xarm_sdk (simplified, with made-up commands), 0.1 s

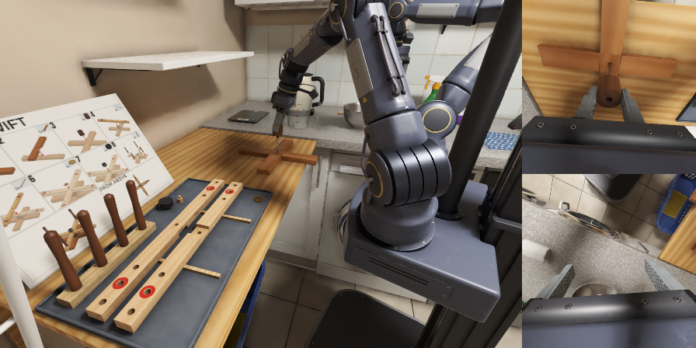R 240 -378 256, 0 0 -100, 72 70 0, 110. L 505 -66 121, 24 7 -97, -27 96 1, 36. Base. Camera 30 700 401, 52 -72 -46, -81 -58 -1
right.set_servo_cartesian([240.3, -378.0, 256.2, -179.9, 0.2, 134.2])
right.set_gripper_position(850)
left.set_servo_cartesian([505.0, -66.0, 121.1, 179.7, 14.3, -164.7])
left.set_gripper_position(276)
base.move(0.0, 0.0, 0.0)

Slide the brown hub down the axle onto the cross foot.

left.set_servo_cartesian([504.9, -65.6, 117.7, 179.8, 14.3, -164.7])
left.set_gripper_position(0)
base.move(0.0, -0.1, 0.0)
